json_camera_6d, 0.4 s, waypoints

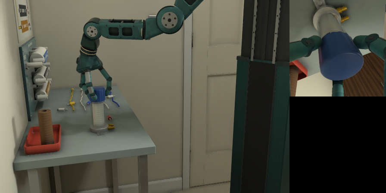R -178 -6 1174, 23 97 12, 78 -11 -61, 54, tips 0 -35 152, 30 17 151, -31 18 152. Base. Camera 440, -2 -96 -27
{"arm": {"position": [-0.178, -0.006, 1.174], "rotation": [0.576, -0.231, 0.784, 0.785, -0.113, -0.610], "gripper": 0.054, "thumb": [0.000, -0.035, 0.152], "index": [0.030, 0.017, 0.151], "middle": [-0.031, 0.018, 0.152]}, "base": [0.000, 0.000, 0.000]}

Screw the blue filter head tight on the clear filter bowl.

{"arm": {"position": [-0.177, -0.007, 1.173], "rotation": [0.993, -0.060, 0.103, 0.104, 0.002, -0.995], "gripper": 0.039, "thumb": [0.000, -0.012, 0.142], "index": [0.002, 0.002, 0.139], "middle": [-0.002, 0.001, 0.137]}, "base": [0.000, 0.000, 0.000]}
